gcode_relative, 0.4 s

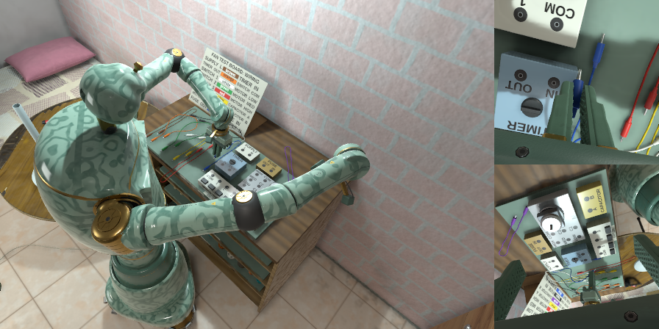R 594 -182 1178, -18 34 -92, -89 -46 1, 110. L 388 230 922, -13 -8 -99, -55 83 1, 9. Base. Camera 207 -653 1948, 22 60 -77, 96 -26 7

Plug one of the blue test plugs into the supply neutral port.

T2 G91 G1 X92.9 Y7.4 Z1.9 A18.1 B-25.4 C-3.6 S0.0
